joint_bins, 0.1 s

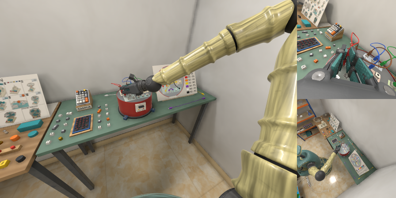R joints 152 34 28 128 -12 17 -37, 725 -55 187, 69 60 -40, 66 -75 0, 10. Torso joints 388. Base. Head -18 34. Camera 134 -27 496, 79 -26 -56, -31 -95 0

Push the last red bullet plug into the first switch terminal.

127 128 128 128 128 128 128 13 128 128 128 128 128 128
